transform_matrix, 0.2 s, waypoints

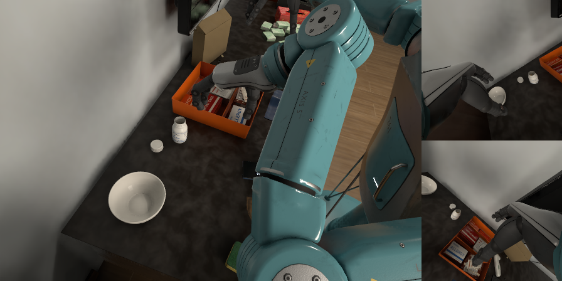R 530 -202 410, 0 0 -100, 100 0 0, 96, tips 15 -12 123, 21 106 124, 4 106 125. L 562 97 364, 4 -12 -99, -100 -8 -4, 76, tips 15 -4 126, 21 -93 126, 4 -96 125. Camera 524 443 679, 10 -62 -77, -95 -30 12
right matrix: 0.001 1.000 0.000 0.530 1.000 -0.001 -0.001 -0.202 -0.001 0.000 -1.000 0.410; gripper: 0.096; thumb: 0.015 -0.012 0.123; index: 0.021 0.106 0.124; middle: 0.004 0.106 0.125
left matrix: 0.073 -0.996 0.045 0.562 -0.989 -0.078 -0.124 0.097 0.127 -0.035 -0.991 0.364; gripper: 0.076; thumb: 0.015 -0.004 0.126; index: 0.021 -0.093 0.126; middle: 0.004 -0.096 0.125

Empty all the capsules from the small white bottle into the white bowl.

right matrix: 0.000 1.000 0.000 0.530 1.000 0.000 0.000 -0.202 0.000 0.000 -1.000 0.410
left matrix: 0.132 -0.986 0.106 0.583 -0.955 -0.155 -0.253 0.053 0.266 -0.068 -0.962 0.340; gripper: 0.084; thumb: 0.015 0.003 0.124; index: 0.021 -0.096 0.125; middle: 0.004 -0.098 0.125
